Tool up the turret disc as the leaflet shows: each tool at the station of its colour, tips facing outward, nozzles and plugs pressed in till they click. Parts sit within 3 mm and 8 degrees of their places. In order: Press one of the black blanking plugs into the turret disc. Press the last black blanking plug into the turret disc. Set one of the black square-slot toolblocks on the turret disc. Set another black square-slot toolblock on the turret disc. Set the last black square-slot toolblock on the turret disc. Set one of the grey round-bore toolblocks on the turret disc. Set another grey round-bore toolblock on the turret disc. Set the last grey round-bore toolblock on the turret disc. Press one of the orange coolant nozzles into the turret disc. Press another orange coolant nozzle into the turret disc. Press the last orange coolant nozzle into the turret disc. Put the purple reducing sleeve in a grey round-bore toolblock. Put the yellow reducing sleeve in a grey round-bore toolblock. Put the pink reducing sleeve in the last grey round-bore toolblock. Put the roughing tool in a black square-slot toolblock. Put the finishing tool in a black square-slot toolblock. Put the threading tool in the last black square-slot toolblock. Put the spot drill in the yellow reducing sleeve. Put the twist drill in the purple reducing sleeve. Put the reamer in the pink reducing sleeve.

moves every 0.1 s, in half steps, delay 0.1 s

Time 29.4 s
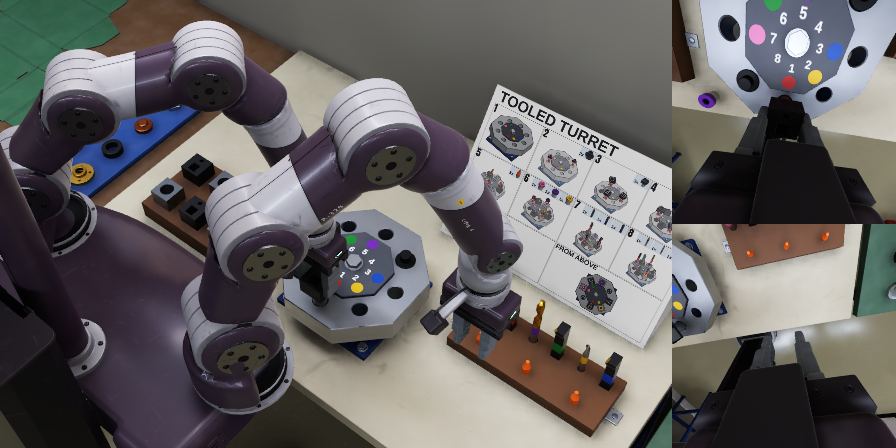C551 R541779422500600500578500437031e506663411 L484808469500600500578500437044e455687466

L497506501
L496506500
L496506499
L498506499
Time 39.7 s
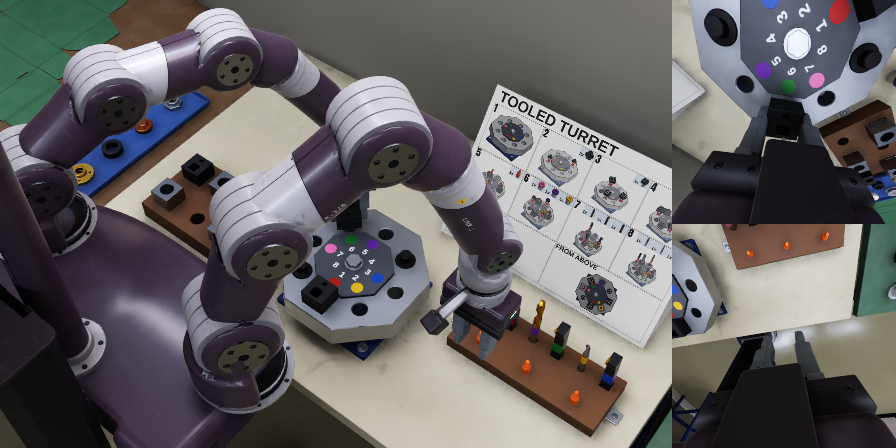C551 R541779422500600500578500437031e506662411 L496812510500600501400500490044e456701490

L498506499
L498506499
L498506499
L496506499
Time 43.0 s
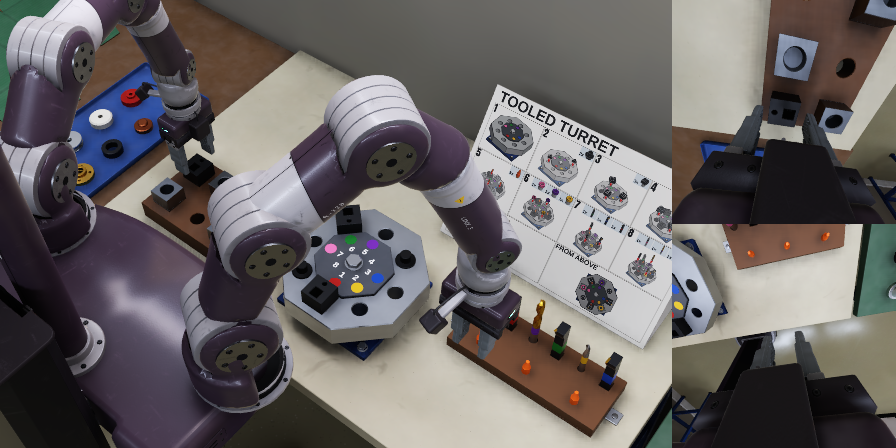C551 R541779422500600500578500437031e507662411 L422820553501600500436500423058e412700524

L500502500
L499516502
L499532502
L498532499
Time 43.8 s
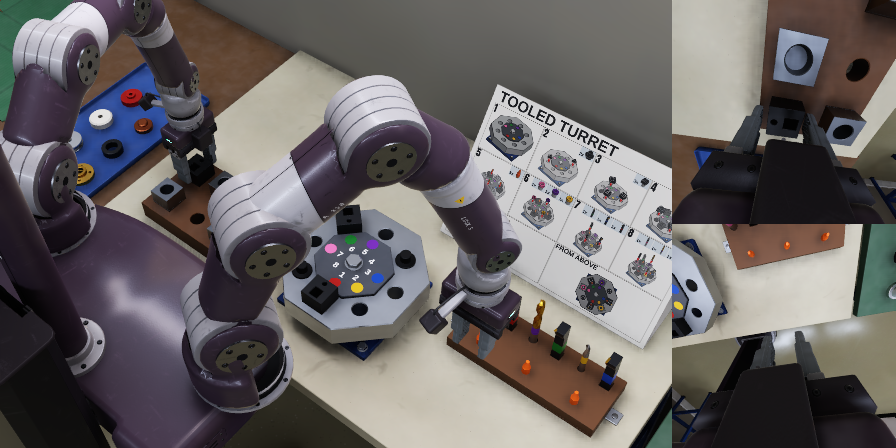C551 R541779422500600500578500437031e507662411 L422827553500600500436500423058e413706525

L498500499
hold
L500496500
L500474500
L498448499
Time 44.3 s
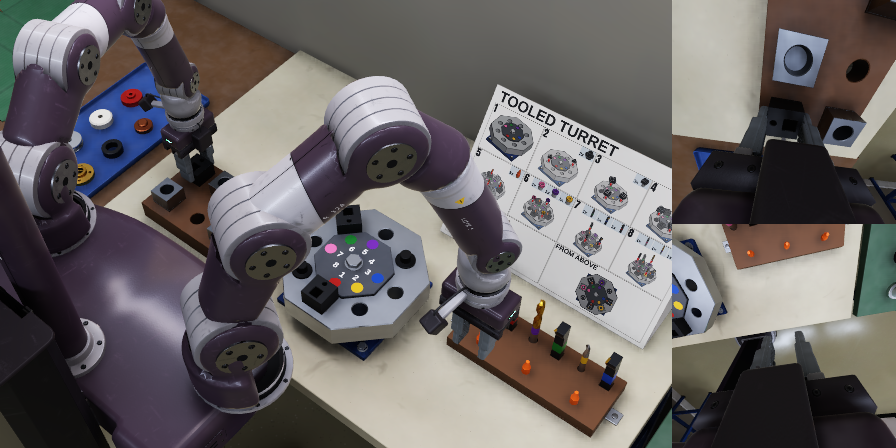C551 R541779422500600500578500437031e507662411 L422827553500600500437500423044e413706526

L499424497
L501406498
L503394497500498500500
L507394492500496500500
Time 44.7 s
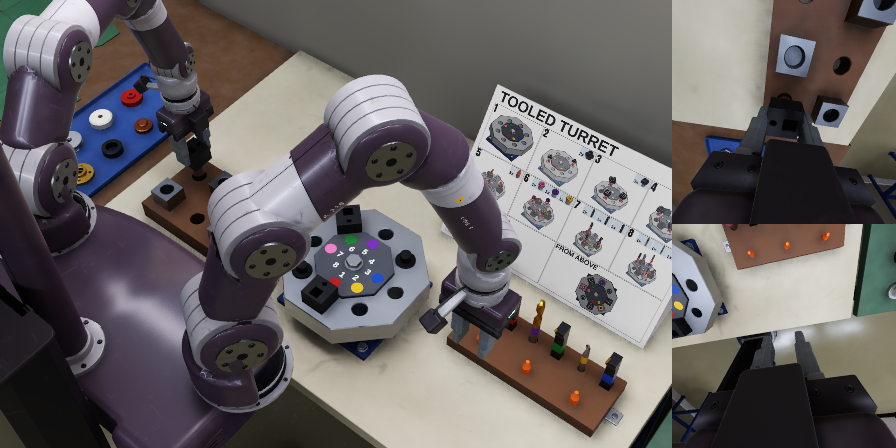C551 R541779422500600500578500437031e506662411 L422813553500600500436501423044e411694522

L521408480500490500500
L537426467500482500500
L554454450500472500500
L570480437500466500500
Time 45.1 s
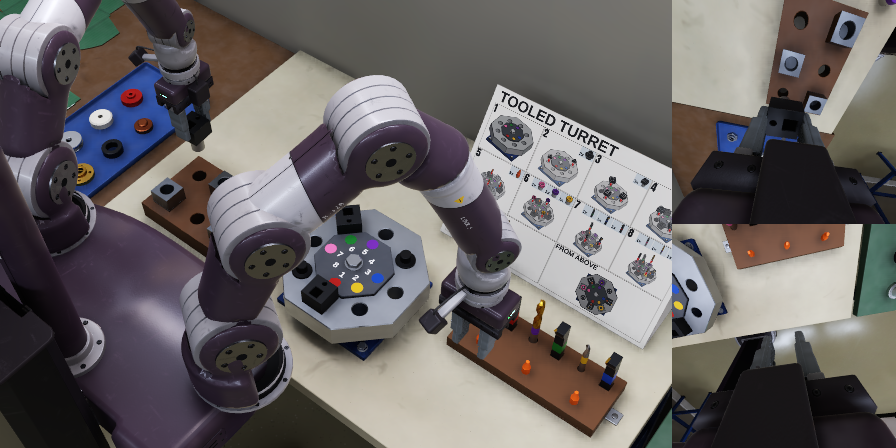C551 R541779422500600500578500437031e507662411 L427795549500600501443501418044e412679513

L586494424498460499500
L596496415498454499500
L599494412498452499500
L600494411498450499500
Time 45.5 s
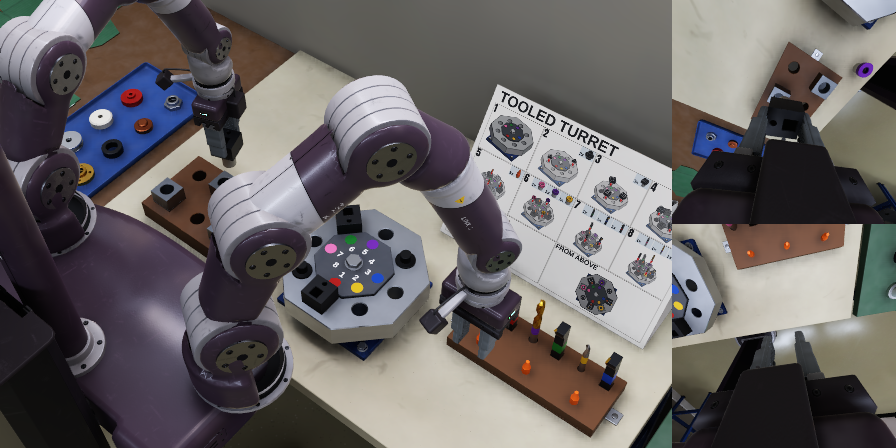C551 R541779422500600500578500437031e506662411 L445793534500600501470501405044e423676503

L599494412501452498500
L599496412501452498500
L599494412499450497500
L600494411498450499500
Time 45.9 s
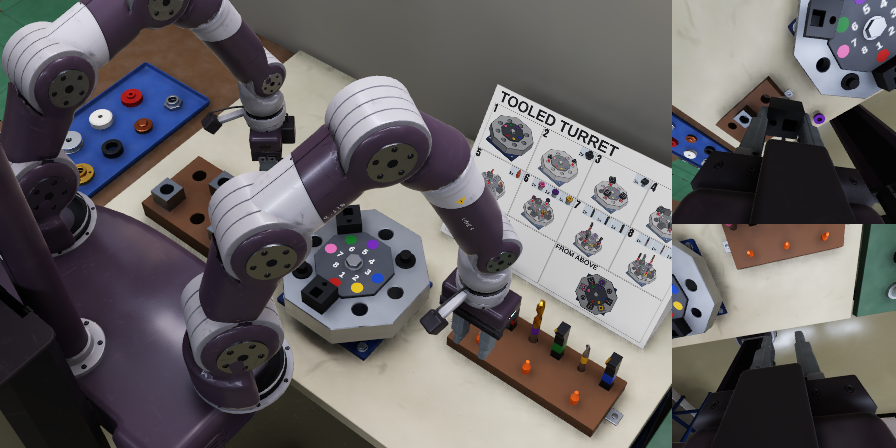C551 R541779422500600500578500437031e506662411 L467793515499600502506502400044e436677492

L602494411498452499500
L602496411499452497500
L599496412499450497500
L599496414501452498500
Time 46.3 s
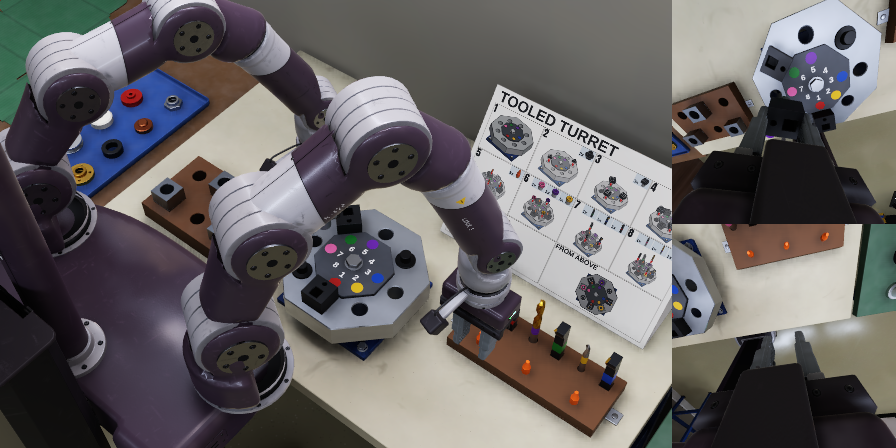C551 R541779422500600500578500437031e506662411 L489793496499600501541501409044e448681480

L595494417501454498500
L586498424500458496500
L567522440500468496500
L547544458499476497500
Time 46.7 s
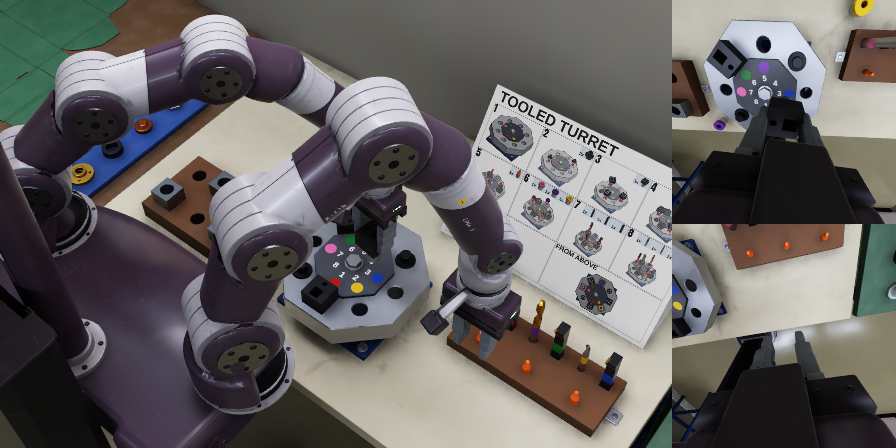C551 R541779422500600500578500437031e506662411 L509793479499600501570501428044e458689469

L524552477
L508544490501496498500
L500524496501498498500
hold
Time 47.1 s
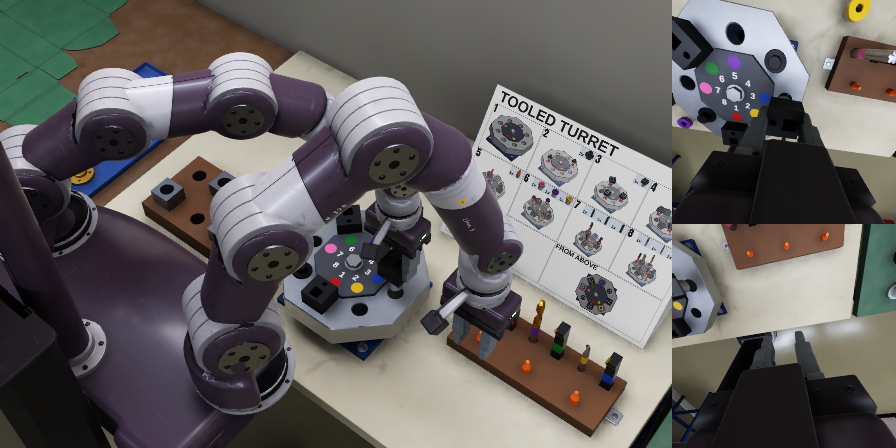C551 R541779422500600500578500437031e506662411 L516804473499600501577501436044e464701466

hold
hold
L497496501
L496498499
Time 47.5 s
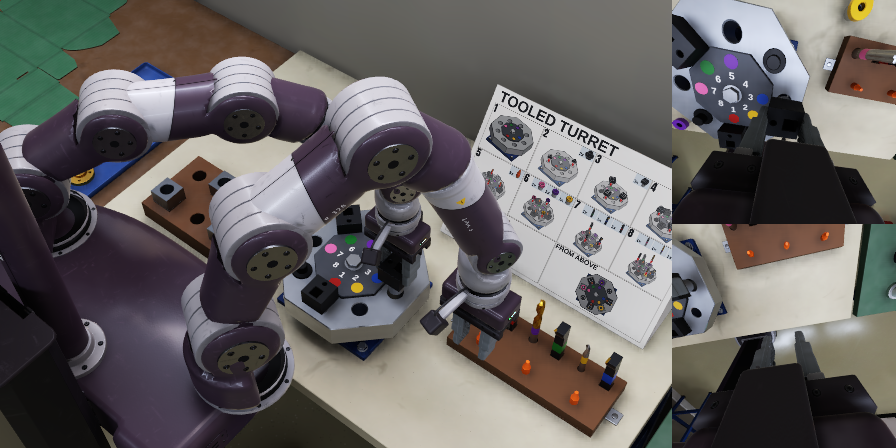C551 R541779422500600500578500437031e506662411 L516805473500600501577500437044e464702466

L497498497
L497502497
L496504499
L496506500
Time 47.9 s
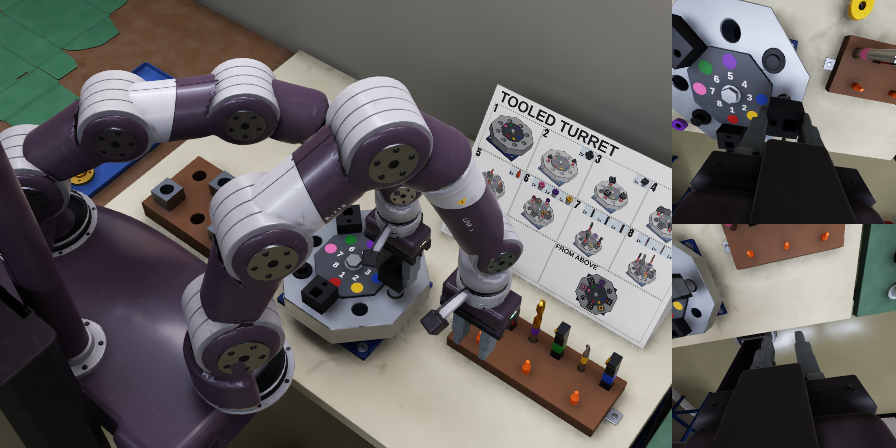C551 R541779422500600500578500437031e506662411 L516806472500600501577501437044e464702466

L497506501
L497506501
L498506499
L498506499
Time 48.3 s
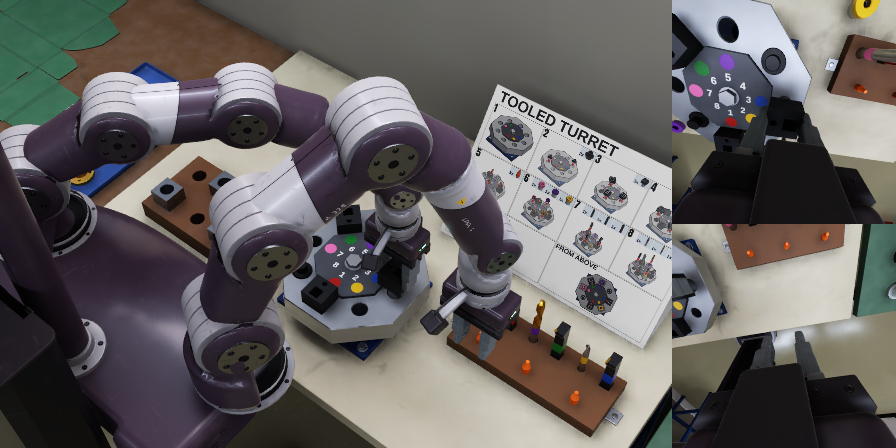C551 R541779422500600500578500437031e506662411 L516809473500600501577501437044e465704466

L498504499
L498506499
L498506499
L498506499
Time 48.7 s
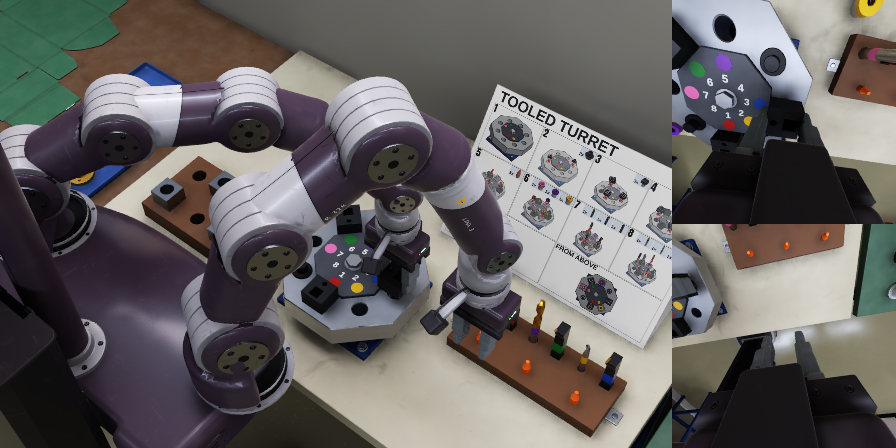C551 R541779422500600500578500437031e506662411 L516811472500600501577501437044e465706466

L498506499
L498506499
L498506499
L498506499
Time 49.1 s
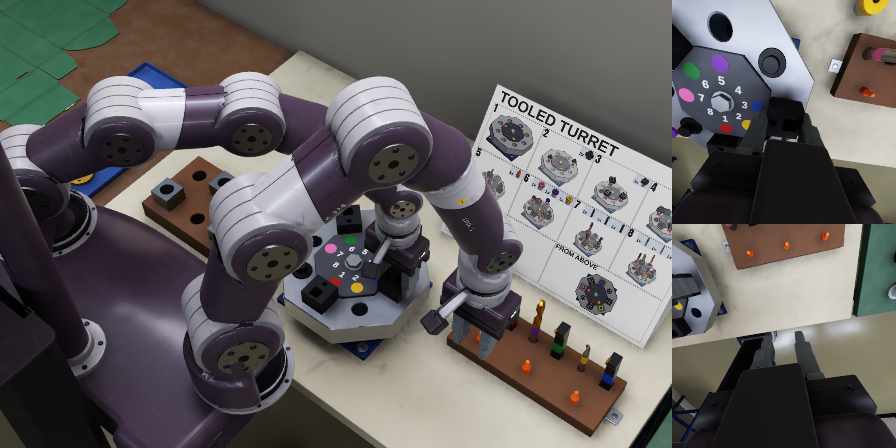C551 R541779422500600500578500437031e506662411 L516814472500600501577501437044e466708466

L498506499
L498502499
hold
hold
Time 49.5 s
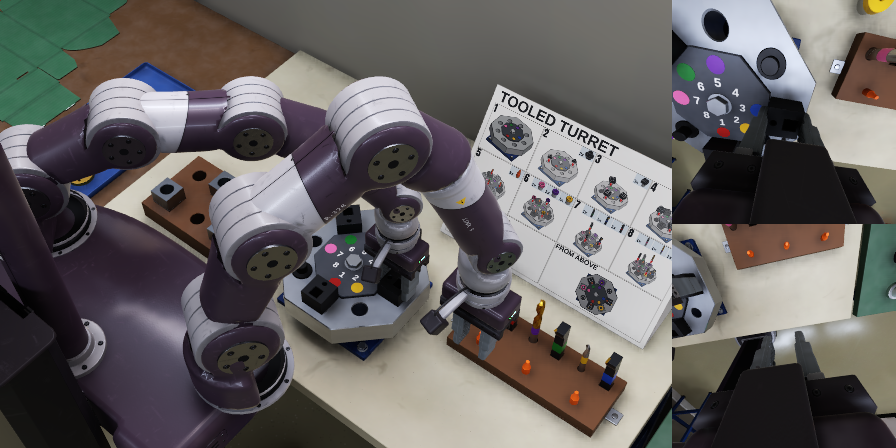C551 R541779422500600500578500437031e506662411 L516816472500600501577501437044e466710466

L498498499501500498511
L498494499
L496474499
L496454500
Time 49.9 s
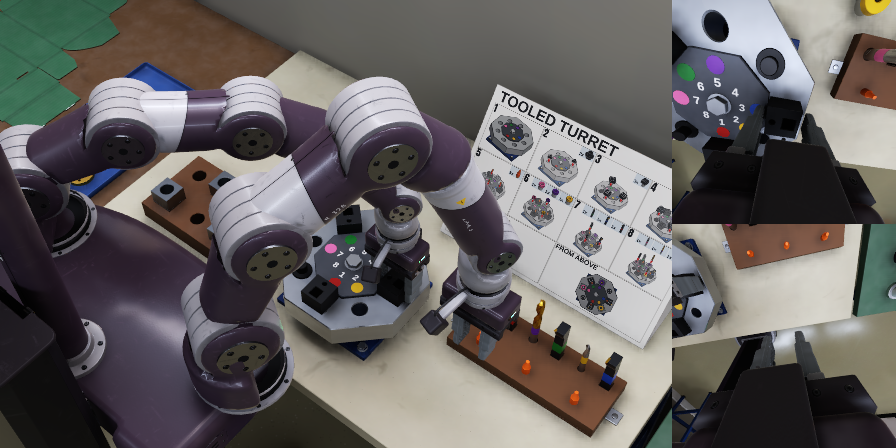C551 R541779422500600500578500437031e506662411 L516815472500600501577500437055e466710466

L493450502
L488456504497500501503
L470472516
L444490532500500500500
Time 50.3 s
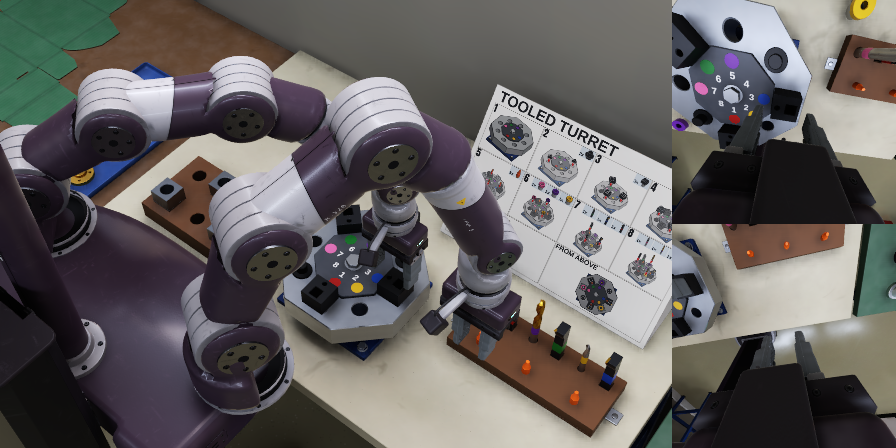C551 R541779422500600500578500437031e506662411 L515805473501600500577500437058e464702466

L416498548
L396496562
L385496568
L382498569
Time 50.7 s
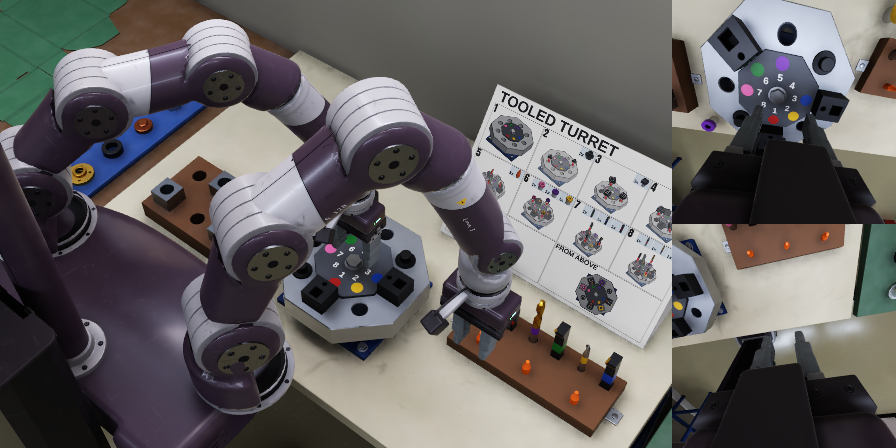C551 R541779422500600500578500437031e506662411 L496805485501600500577499436058e457692473

L382500569
Re498500499 L383500568e456472556
L383500568
L383502568
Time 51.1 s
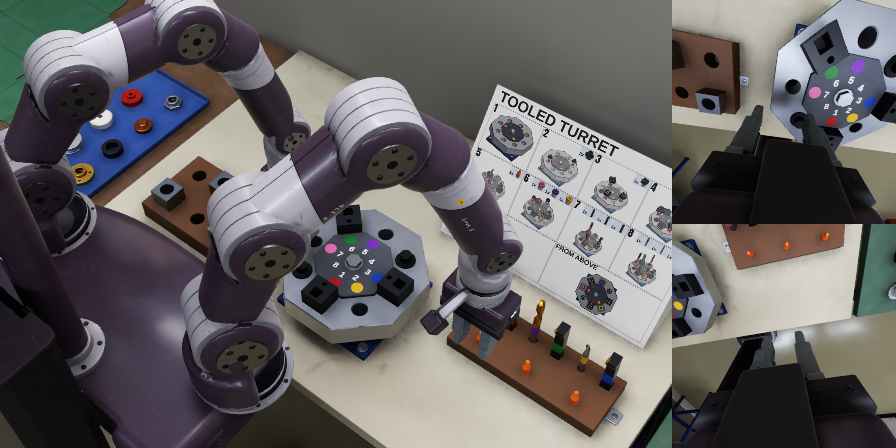C551 R541779422500600500578500437031e506662411 L471805500501600500577499436058e446685485

L382506569
L385510568
L385512568
L385514568
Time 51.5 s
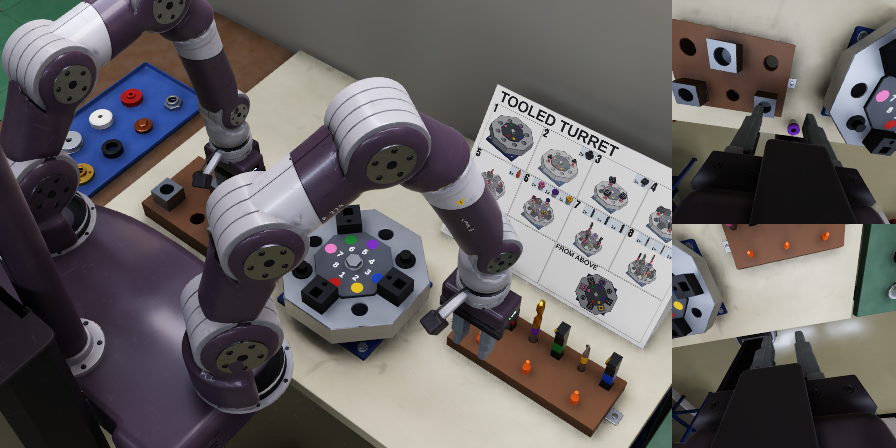C551 R541779422500600500578500437031e506663411 L447807515501600500577499436058e433682498

L385518568
L387524567
L391532564
L402538558
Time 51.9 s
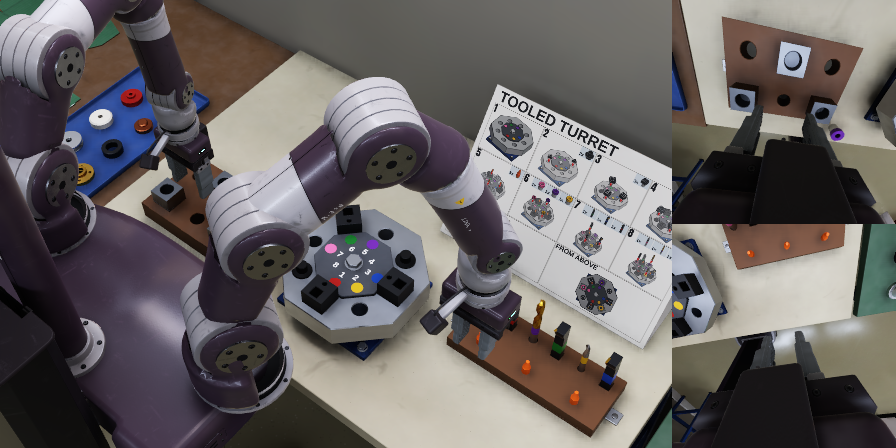C551 R541779422500600500578500437031e506663411 L423811530501600500577499436058e417685512

L430540541
L458536524
L481522510
hold
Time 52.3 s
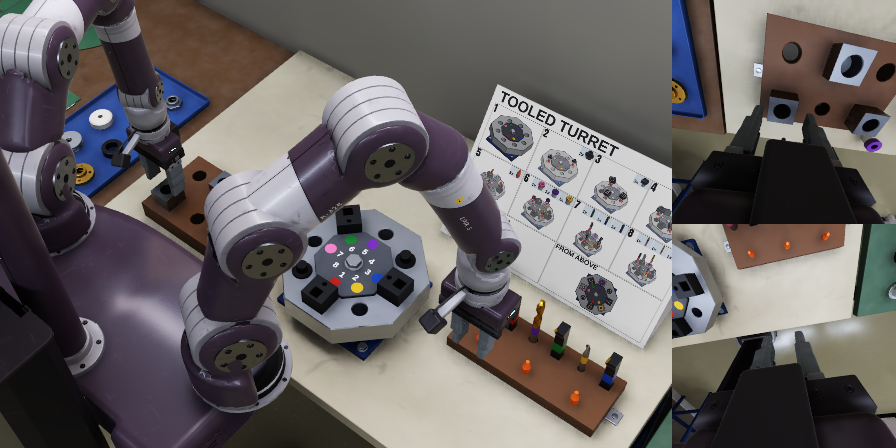C551 R541779422500600500578500437031e506663411 L410819538500600500577500436058e406693521

hold
L498498499
L497502501
L498520499
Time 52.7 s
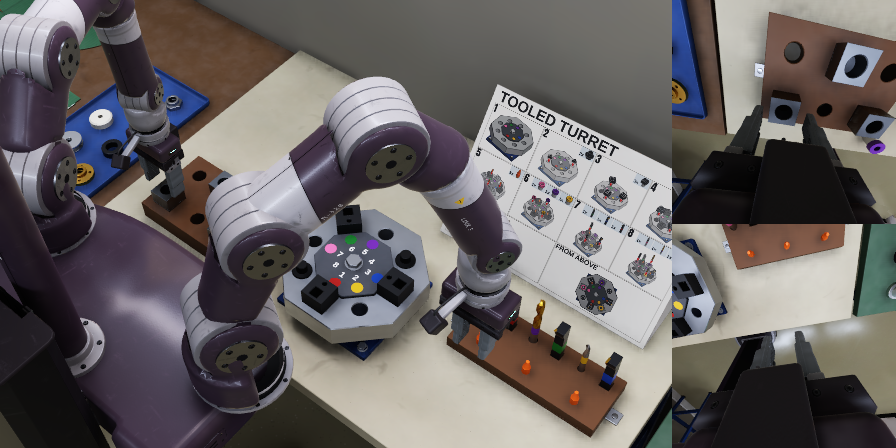C551 R541779422500600500578500437031e506663411 L410820538500600501577500436058e405694521

L499536497
L499534497
L498524499
L498512499
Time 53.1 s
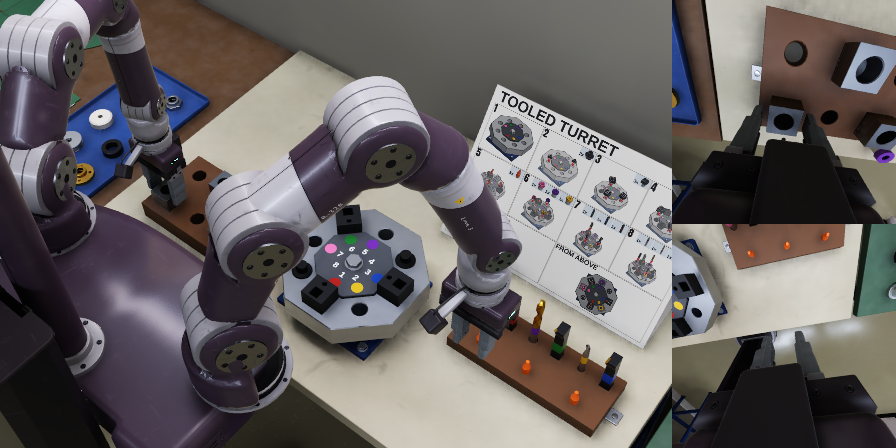C551 R541779422500600500578500437031e506663411 L410826538500600500577500436058e406700523

L499504497500500500474
hold
hold
hold
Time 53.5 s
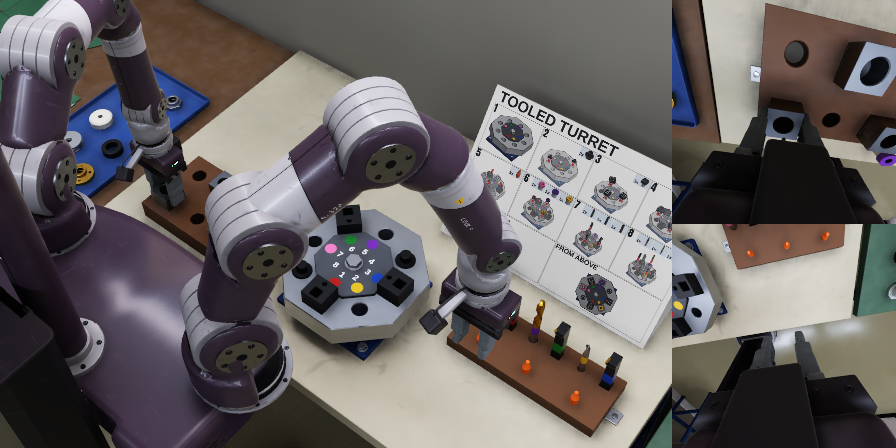C551 R541779422500600500578500437031e506663411 L409828538500600500577500436044e406702524

L499496497
L499474497
L498446499
L498422499
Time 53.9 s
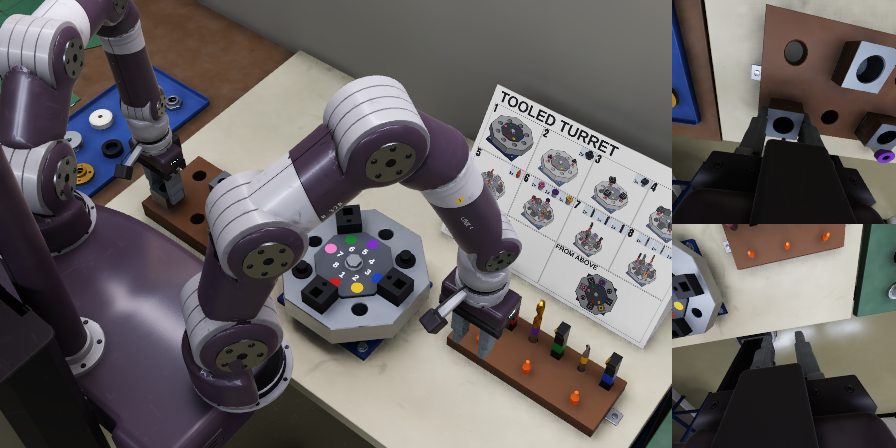C551 R541779422500600500578500437031e506663411 L409824538500600500577500436044e406700523

L501404498
L503396497
L512390496
L534392490
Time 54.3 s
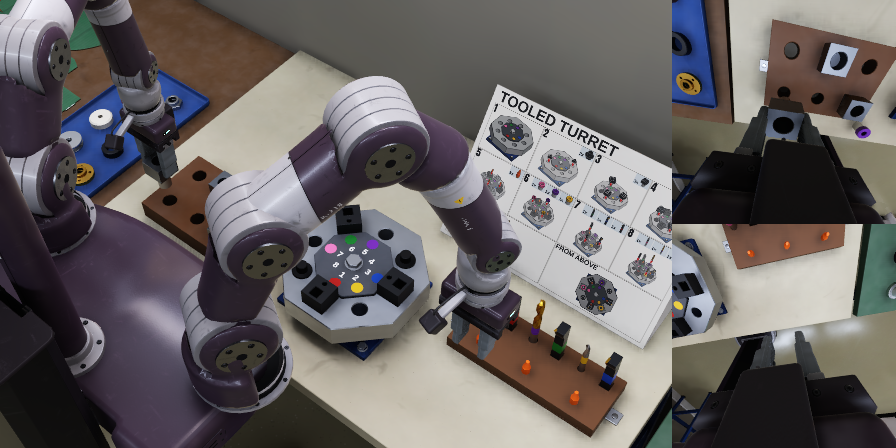C551 R541779422500600500578500437031e506662411 L410804537500600500577500437044e404683516

L559404481
L585436471
L604470466
L618490463
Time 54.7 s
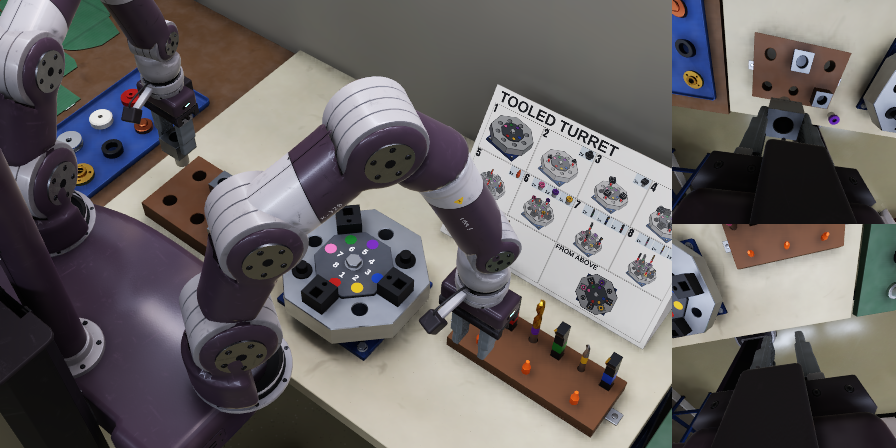C551 R541779422500600500578500437031e506663411 L424788532499600500577501437044e409669503

L628494460
L630494459
L630496455
L632496455
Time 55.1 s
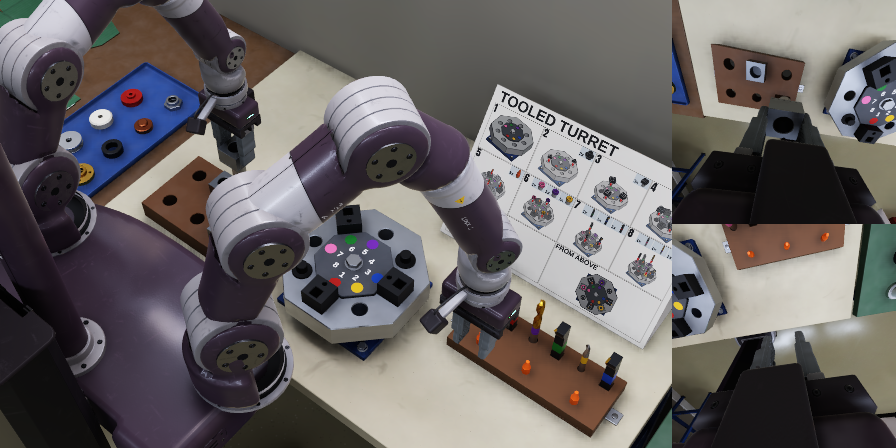C551 R541779422500600500578500437031e506663411 L452788524499600500577501437044e425671497

L631496457
L633498458
L630502459
L628512458
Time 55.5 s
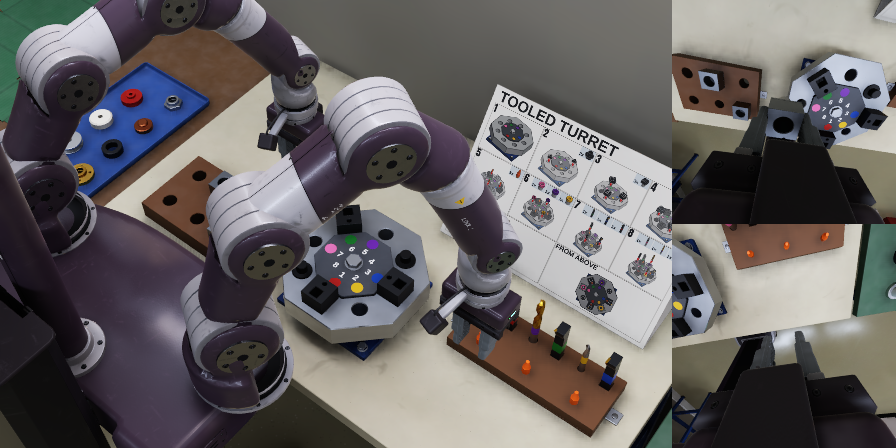C551 R541779422500600500578500437031e506662411 L480788515499600500577501437044e440677491

L624524459
L614544461501500496500
L599558468
L563558478
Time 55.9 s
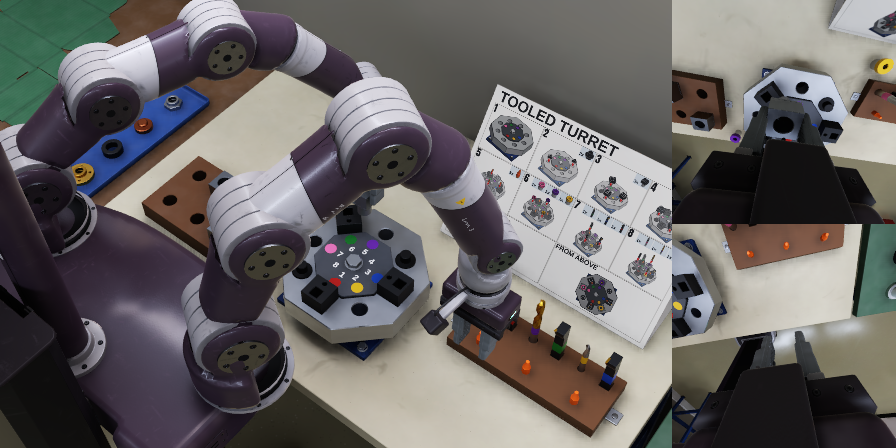C551 R541779422500600500578500437031e506662411 L506796506499600500577501437044e455692486

L530548488
L510526497
L500504500
hold
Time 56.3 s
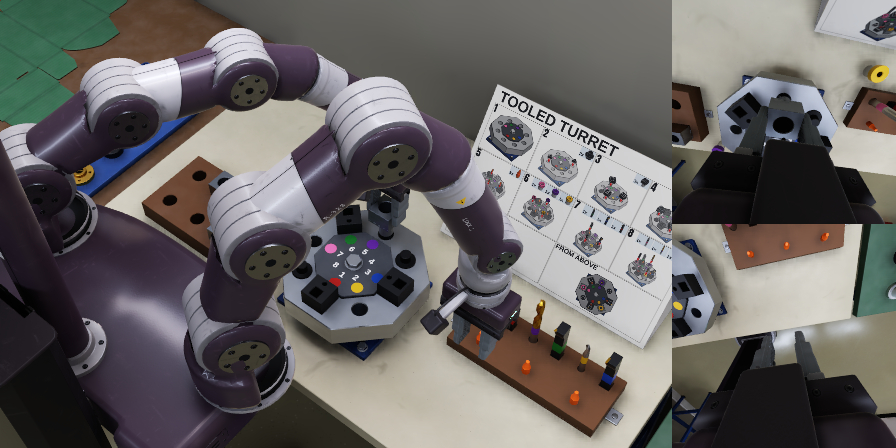C551 R541779422500600500578500437031e506662411 L513805504500600501577500437044e461705484

hold
hold
L497500501
L497504501
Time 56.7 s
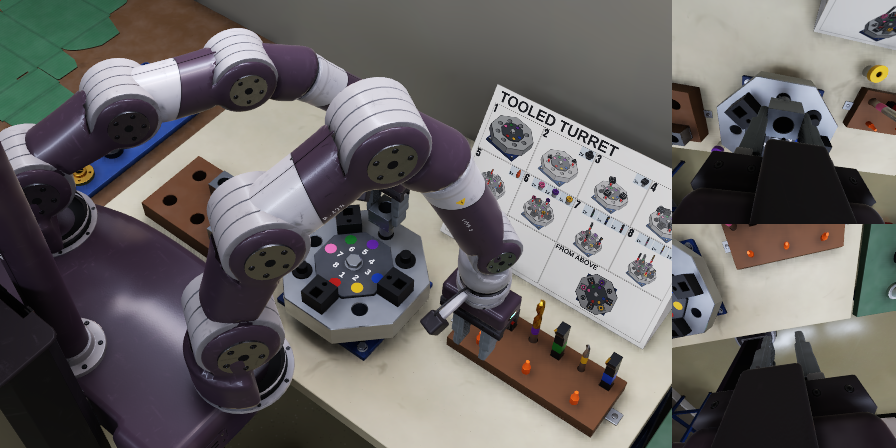C551 R541779422500600500578500437031e506662411 L513805504500600501577500437044e461705484

L497506501
L497504501
L498504499
L496506499
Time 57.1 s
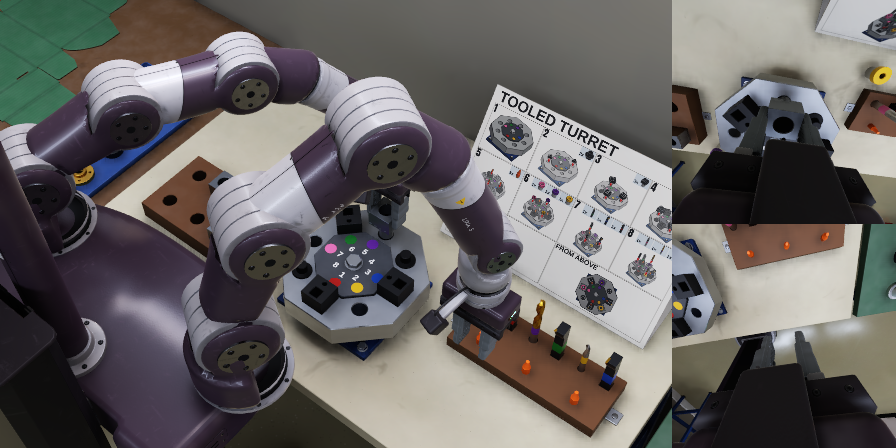C551 R541779422500600500578500437031e506662411 L513807504500600501577500437044e461707485

L496508499
L498510499
L498508499
L498506499
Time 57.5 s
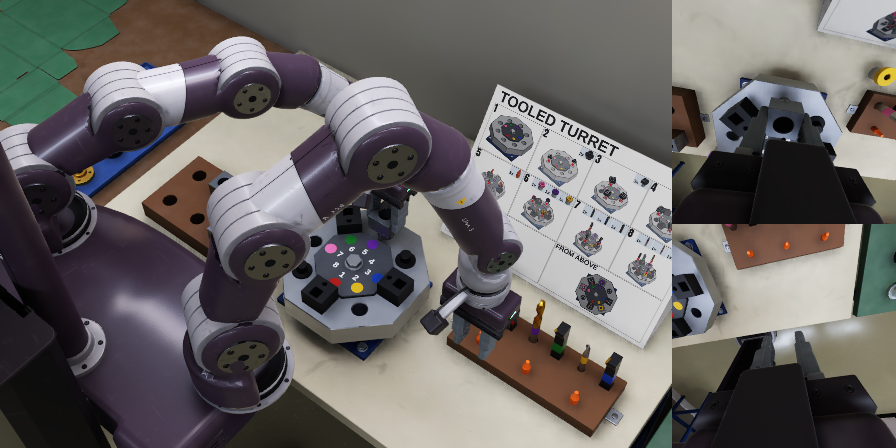C551 R541779422500600500578500437031e506662411 L513810504500600501577500437044e462709485

L498504499
L498504499
L498506499
L498506499
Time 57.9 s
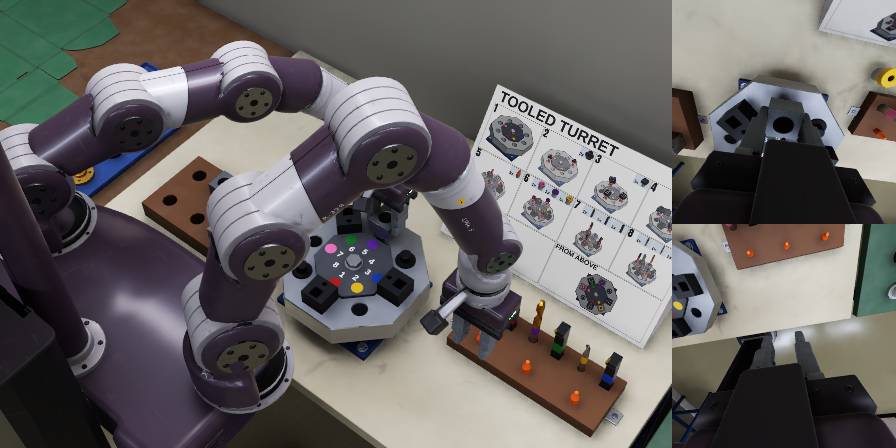C551 R541779422500600500578500437031e506662411 L513813504500600501577500437044e462711485

L498506499
L498506499
L498506499
L498506499
